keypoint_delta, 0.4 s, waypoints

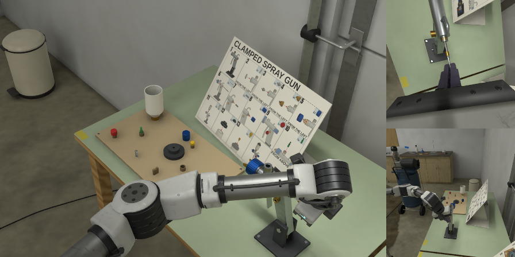R 265 857 715, 6 90 44, 71 -35 62, 3. Base. Camera 1030, 0 65 76, 100 1 0

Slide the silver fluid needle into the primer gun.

R493500507505499501499502495 B500500500
